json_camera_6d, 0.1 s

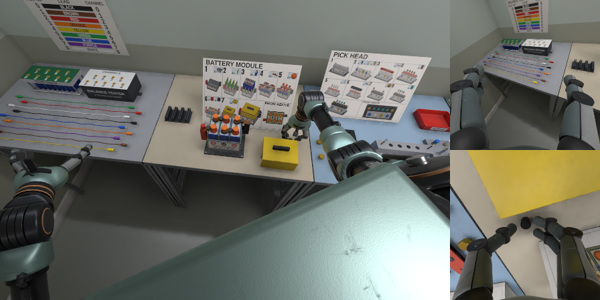R 310 -57 929, -1 52 86, -93 -33 19, 26, tips 0 -22 145, 12 21 147, -12 21 147. L -446 8 522, -40 -53 75, 91 -15 38, 126, tips 0 75 145, 12 -74 147, -12 -74 147. Base. Camera 801, 0 -51 -86
{"right": {"position": [0.310, -0.057, 0.929], "rotation": [-0.378, 0.790, -0.482, -0.926, -0.326, 0.191], "gripper": 0.026, "thumb": [0.000, -0.022, 0.145], "index": [0.012, 0.021, 0.147], "middle": [-0.012, 0.021, 0.147]}, "left": {"position": [-0.446, 0.008, 0.522], "rotation": [0.093, -0.835, -0.542, 0.911, -0.148, 0.384], "gripper": 0.126, "thumb": [0.000, 0.075, 0.145], "index": [0.012, -0.074, 0.147], "middle": [-0.012, -0.074, 0.147]}, "base": [0.000, 0.000, 0.000]}

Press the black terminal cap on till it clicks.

{"right": {"position": [0.310, -0.052, 0.938], "rotation": [-0.377, 0.792, -0.481, -0.926, -0.325, 0.192], "gripper": 0.017, "thumb": [0.000, -0.017, 0.145], "index": [0.012, 0.016, 0.147], "middle": [-0.012, 0.016, 0.147]}, "left": {"position": [-0.446, 0.008, 0.522], "rotation": [0.092, -0.835, -0.543, 0.911, -0.149, 0.384], "gripper": 0.126, "thumb": [0.000, 0.075, 0.145], "index": [0.012, -0.074, 0.147], "middle": [-0.012, -0.074, 0.147]}, "base": [0.000, 0.000, 0.000]}
